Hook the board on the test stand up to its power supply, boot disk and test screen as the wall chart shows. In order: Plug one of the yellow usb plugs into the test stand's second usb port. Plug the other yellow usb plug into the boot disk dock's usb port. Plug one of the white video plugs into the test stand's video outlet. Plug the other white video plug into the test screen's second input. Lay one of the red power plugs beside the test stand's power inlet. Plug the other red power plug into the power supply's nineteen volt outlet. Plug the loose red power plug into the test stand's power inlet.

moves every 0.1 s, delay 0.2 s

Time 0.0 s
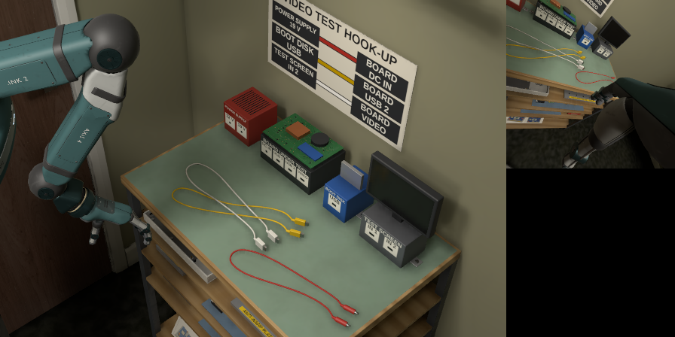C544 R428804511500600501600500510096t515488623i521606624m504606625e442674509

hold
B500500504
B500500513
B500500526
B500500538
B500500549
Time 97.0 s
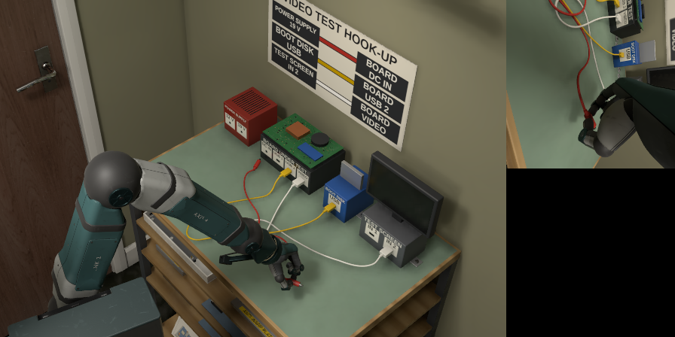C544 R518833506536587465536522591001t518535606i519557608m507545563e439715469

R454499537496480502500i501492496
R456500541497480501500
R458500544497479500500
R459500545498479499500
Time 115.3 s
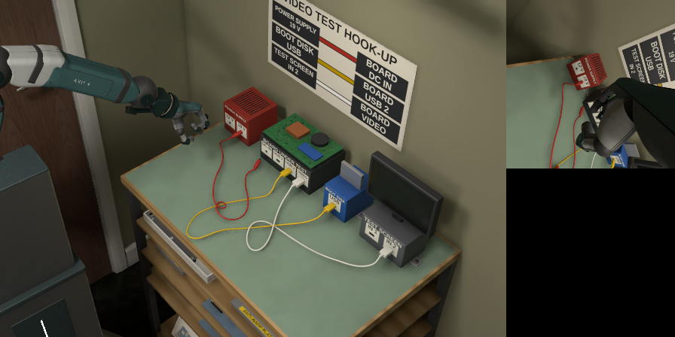C544 R469811600522597487572493569010t517529607i518565608m506543575e372716549

R527510498524529507500
R528510496524529507500
R528510494525529507500
R529511493525529507500
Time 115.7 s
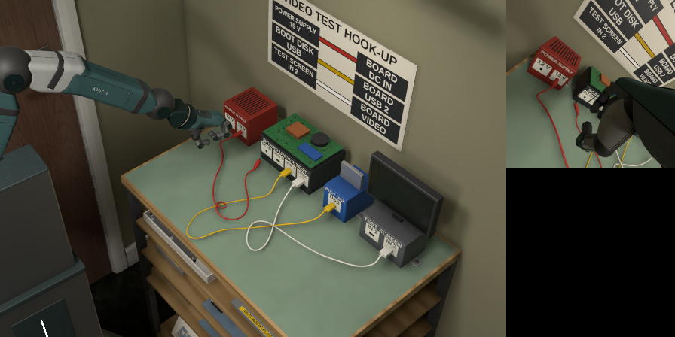C544 R481815601510598516595486526010t517529607i518565608m506543575e381721551

R531514492525528506500
R531520492524526505500
R527530497518519504500
R522537502511511502500
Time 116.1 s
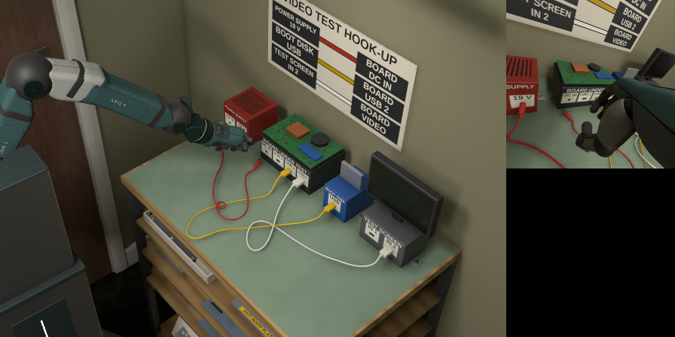C544 R492820599512589544599494485010t517529607i518565608m506543575e391727552

R515535504505505500500
R509528504
R504515502
R501505500500500500500
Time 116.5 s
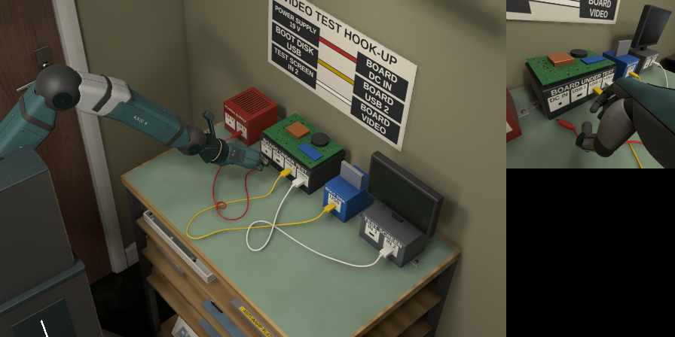C544 R501836602517582555596500471010t517529607i518565608m506543575e402736556

hold
hold
R503504513500498500500
R505509524500496500500
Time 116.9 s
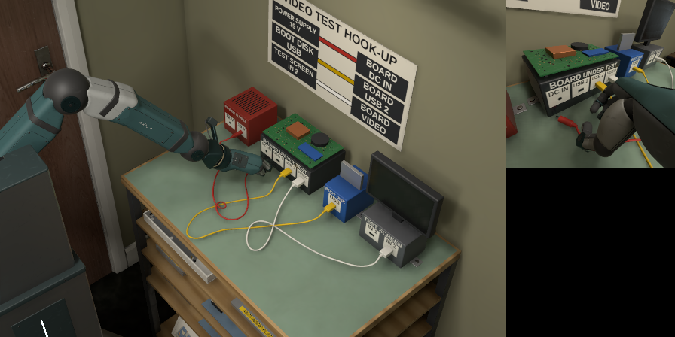C544 R501837602517582555596500470010t517529607i518565608m506543575e403737556

R505513523500497500500
R503513516500498500500
R501513508
R500513503500499499500
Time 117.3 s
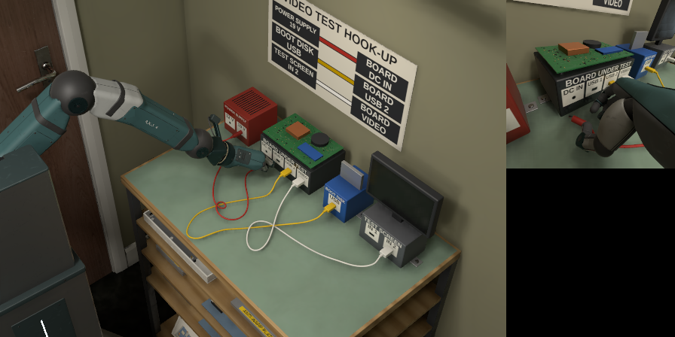C544 R503841610514582555597501474010t517529607i518565608m506543575e406743561

R500508501
R499503500500500500500
hold
hold
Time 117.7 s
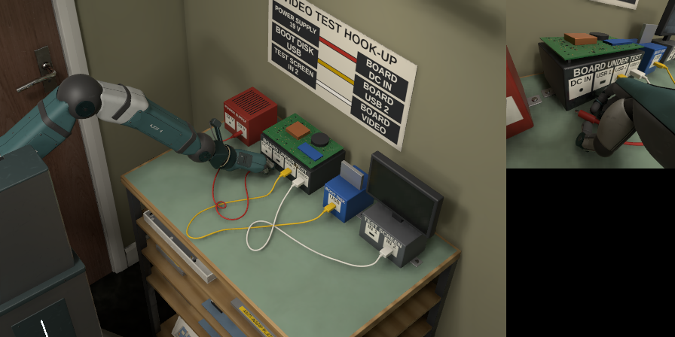C544 R503845611514582555597500475010t518529606i518565607m506543575e407745561

Ri500499500
Rt500505500i501495500
hold
Ri500495500
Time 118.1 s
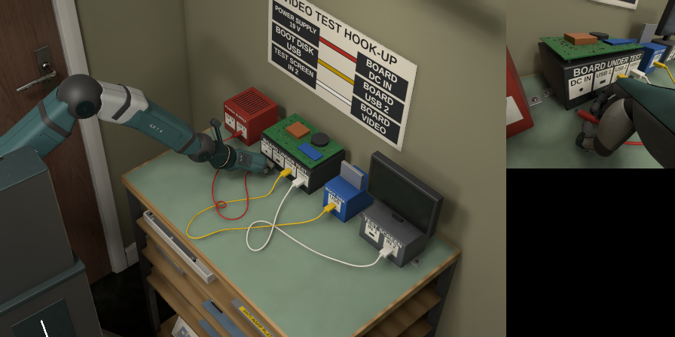C544 R503845611514582555597500475009t518530606i518564607m506543575e407745561

Ri500495500
hold
Rt499497500
Rt499500499i500499499m500500499
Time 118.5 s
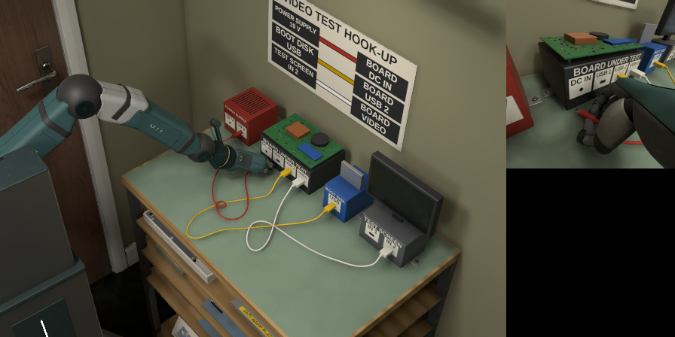C544 R503845611514582555597500475002t518534606i518559608m506543575e407745561

Rt500503498i501497498m500500497
Rt501506497i501495497
Rm500500497
Rt500504499i500496499m500500497
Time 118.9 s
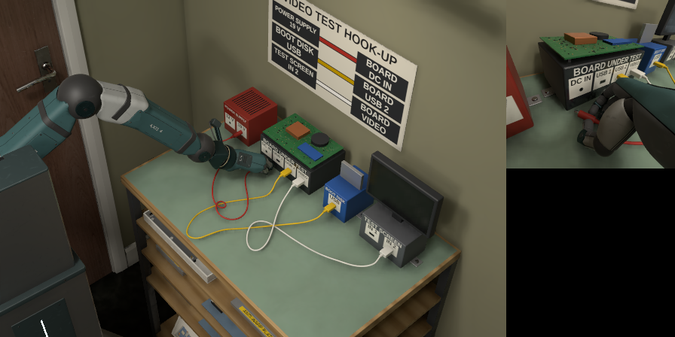C544 R503846611514582555597500475001t518534605i519557607m507543573e407745561

Rt500502500i500497500m500500497
Ri500498500m500500497
Ri500497499m500500497
Rt501504499i501496498m500500497
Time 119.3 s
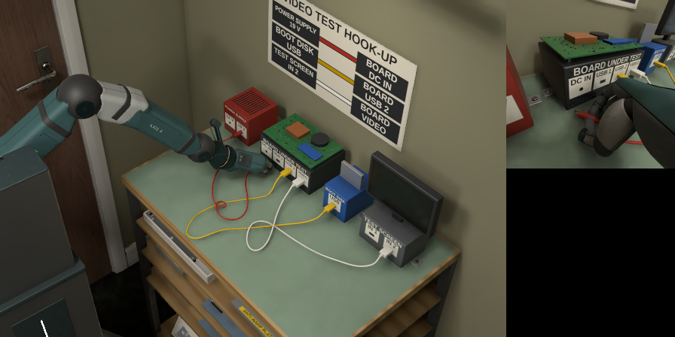C544 R503845611514582555597500475000t518535605i519557607m507543569e407745561

R499495499501501501500t501505498i501495498m500500497
R496486496502504504500i501495497m500500497
R495482495505508508500t500503499i500497498m500501498
R497486496508512513500t500501500i500498499
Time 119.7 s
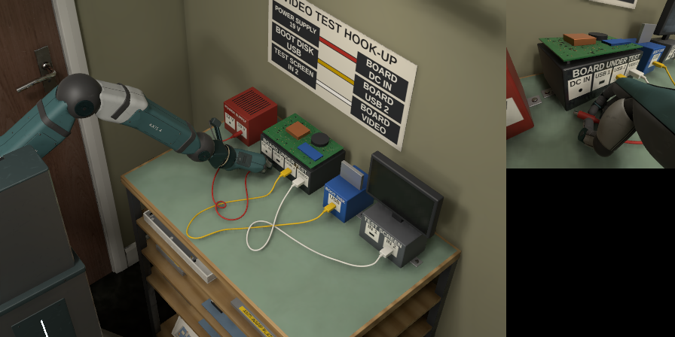C544 R503843610513582556596503473000t518535606i519557608m507543565e406743561

R499492498509516518500
R501495499509518520500m500500501
R501496499508520519500t501503498
R500496500507520519500i501496498m500501500
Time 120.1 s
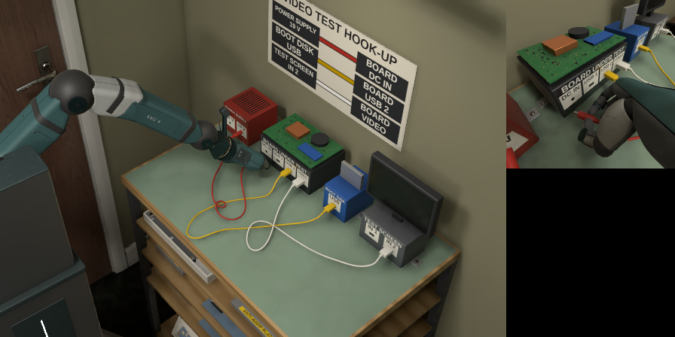C544 R502838610507576565580534451001t518534606i518557608m507544564e405741560

R500497500505518517500t501504498m500501499
R500498500504514512500t500505498i501495497
R500499500502509507500i501495497m500500499
hold
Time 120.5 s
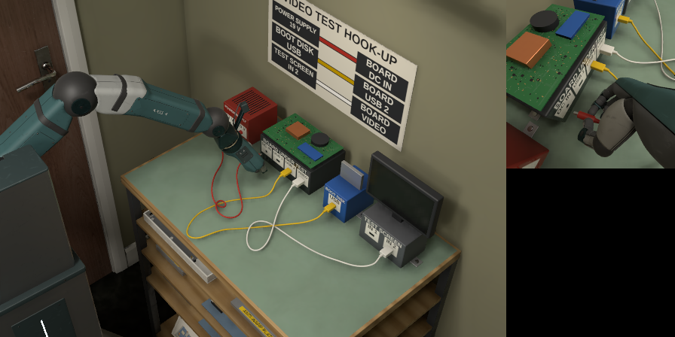C544 R501837610508572569557553437001t518535605i519557607m507545563e406743561

R500499500500501501500t500502499i500497498
Rt501501500i500498499
Rm500500501
hold
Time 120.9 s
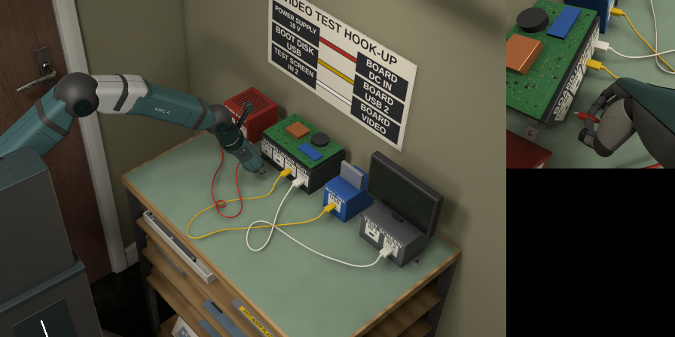C544 R501837610508572569554555436001t518535606i519557607m507545563e406743561

Rt500503499i500497499m500499502
R502500500501501498500
R504500501504503495500
R504500503505505494500
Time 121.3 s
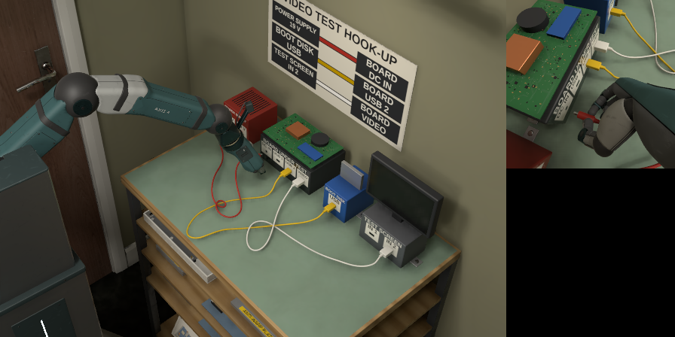C544 R502837610510571570555554436001t518535606i518557608m507544565e406743561

R504500503505504495500
R503501503503502496500
R502500502
R502500501
